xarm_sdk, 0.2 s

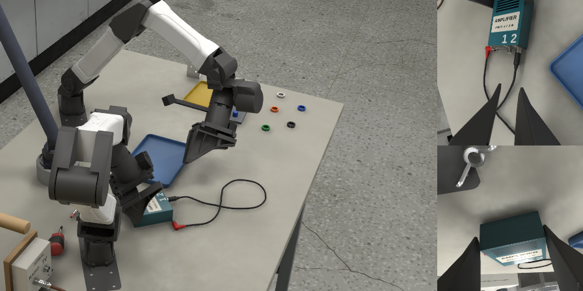R 147 -186 30, 51 5 -86, -8 100 2, 75. L 291 -91 90, -36 -63 -69, -8 76 -65, 22. Camera -81 -1447 1052, 26 80 -55, 96 -25 10
right.set_servo_cartesian([146.9, -186.4, 29.9, 179.0, 31.1, -176.2])
right.set_gripper_position(850)
left.set_servo_cartesian([291.0, -91.3, 90.0, -136.7, -18.8, 169.0])
left.set_gripper_position(246)

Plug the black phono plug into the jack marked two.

right.set_servo_cartesian([150.1, -186.6, 53.9, 179.3, 30.9, -176.2])
right.set_gripper_position(845)
left.set_servo_cartesian([290.9, -91.3, 89.9, -136.6, -18.7, 169.0])
